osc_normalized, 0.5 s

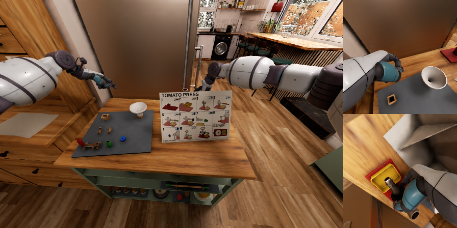R 916 -314 130, 74 29 -60, -66 23 -71, 32, tips 22 22 153, 22 93 155, 8 56 79. L 917 282 220, -20 -33 -92, -97 18 15, 0, tips 45 -95 117, 41 -136 150, 7 -50 80. Base. Head -10 41. Camera 215 -14 593, 75 -13 -65, -17 -99 0

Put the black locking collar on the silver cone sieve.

[0.020, 0.058, 0.002, 0.000, 0.000, 0.000, 0.71, 0.000, 0.000, 0.000, 0.000, 0.000, 0.000, 0.000, 0.000, 0.000, 0.000, 0.000, 0.000, 0.000, 0.000, 0.000, 1.00, 0.000, 0.000, 0.000, 0.000, 0.000, 0.000, 0.000, 0.000, 0.000, 0.000, 0.000, 0.000, 0.000, 0.000]
